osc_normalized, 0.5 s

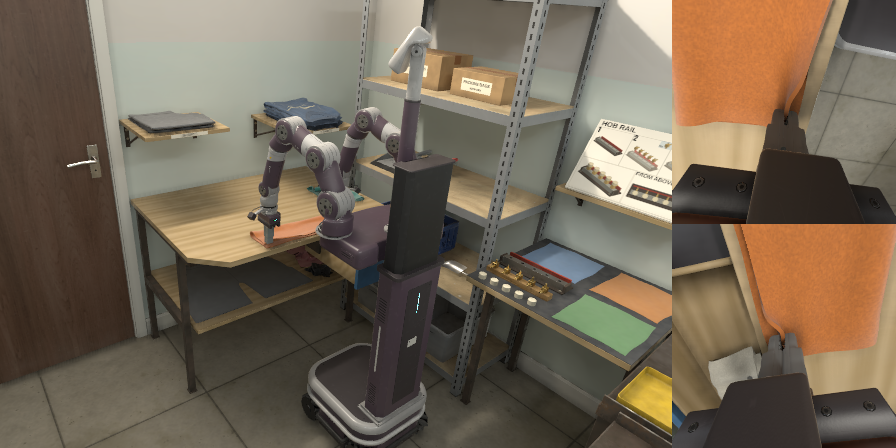R 386 -105 830, 0 0 -100, 100 0 0, 5. L 387 255 829, 1 0 -100, -100 0 -1, 3. Base. Camera -1100 1169 1744, 69 -58 -43, -62 -78 6

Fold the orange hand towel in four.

[-0.046, -0.004, -0.004, -0.011, 0.018, 0.000, 0.48, -0.041, -0.005, -0.004, -0.003, -0.002, 0.003, 0.48, 0.000, 0.000, 0.000]
